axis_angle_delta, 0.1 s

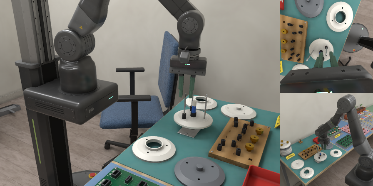R 502 18 143, 0 0 -100, -97 -26 0, 20. Base. Camera 745 -754 480, -44 81 -39, 88 47 0

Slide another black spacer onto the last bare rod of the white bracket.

position: 1.0 -0.5 4.8; rotation: 0.18 0.98 -0.10 0.1
base: 0.0 0.0 0.0
